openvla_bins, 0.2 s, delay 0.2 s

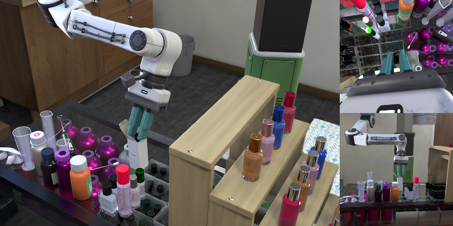R -81 49 1030, -28 94 20, -85 -34 40, 20. Camera 711, 1 -84 -54

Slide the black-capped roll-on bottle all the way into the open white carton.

128 128 128 128 128 128 94
